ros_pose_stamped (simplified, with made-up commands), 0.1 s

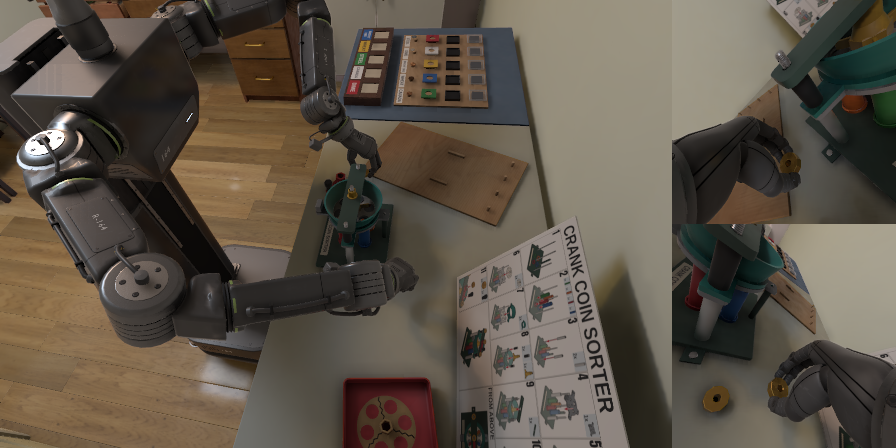R 610 -208 879, 0 0 -100, 52 86 0, 21, tips 12 22 104, 20 55 105, 5 55 105, -8 34 48, -18 34 43. L 510 103 885, 0 0 -100, -99 10 0, 20, tips 12 -22 104, 20 -55 105, 5 -54 105, -9 -35 47, -18 -35 43. Base. Camera 629 -543 1556, -19 57 -80, 98 19 -10
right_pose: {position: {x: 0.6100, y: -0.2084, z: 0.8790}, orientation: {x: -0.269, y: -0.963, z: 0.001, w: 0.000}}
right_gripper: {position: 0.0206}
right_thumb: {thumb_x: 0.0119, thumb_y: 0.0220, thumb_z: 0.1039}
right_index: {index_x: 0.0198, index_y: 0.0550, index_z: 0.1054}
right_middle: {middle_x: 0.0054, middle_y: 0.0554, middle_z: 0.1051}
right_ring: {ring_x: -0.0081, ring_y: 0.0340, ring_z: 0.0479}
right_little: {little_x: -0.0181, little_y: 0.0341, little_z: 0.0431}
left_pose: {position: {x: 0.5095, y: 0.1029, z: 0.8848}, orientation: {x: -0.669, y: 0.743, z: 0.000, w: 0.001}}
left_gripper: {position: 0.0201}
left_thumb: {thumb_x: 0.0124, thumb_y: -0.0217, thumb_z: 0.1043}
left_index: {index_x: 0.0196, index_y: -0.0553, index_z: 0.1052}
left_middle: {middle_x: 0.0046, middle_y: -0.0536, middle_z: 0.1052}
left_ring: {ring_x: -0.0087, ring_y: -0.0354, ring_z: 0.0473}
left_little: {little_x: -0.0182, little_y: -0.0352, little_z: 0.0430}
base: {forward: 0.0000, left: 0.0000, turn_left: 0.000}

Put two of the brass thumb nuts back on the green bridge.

right_pose: {position: {x: 0.5907, y: -0.1938, z: 0.9187}, orientation: {x: -0.177, y: -0.984, z: 0.002, w: 0.001}}
right_gripper: {position: 0.0059}
right_thumb: {thumb_x: 0.0139, thumb_y: 0.0350, thumb_z: 0.1009}
right_index: {index_x: 0.0187, index_y: 0.0483, index_z: 0.1037}
right_middle: {middle_x: 0.0052, middle_y: 0.0485, middle_z: 0.1027}
right_ring: {ring_x: -0.0081, ring_y: 0.0350, ring_z: 0.0469}
right_little: {little_x: -0.0181, little_y: 0.0351, little_z: 0.0431}
left_pose: {position: {x: 0.5097, y: 0.0867, z: 0.9441}, orientation: {x: -0.737, y: 0.676, z: 0.000, w: 0.001}}
left_gripper: {position: 0.0053}
left_thumb: {thumb_x: 0.0136, thumb_y: -0.0366, thumb_z: 0.1003}
left_index: {index_x: 0.0186, index_y: -0.0474, index_z: 0.1031}
left_middle: {middle_x: 0.0049, middle_y: -0.0479, middle_z: 0.1031}
left_ring: {ring_x: -0.0084, ring_y: -0.0352, ring_z: 0.0475}
left_little: {little_x: -0.0178, little_y: -0.0348, little_z: 0.0430}
base: {forward: -0.0001, left: 0.0001, turn_left: 0.000}
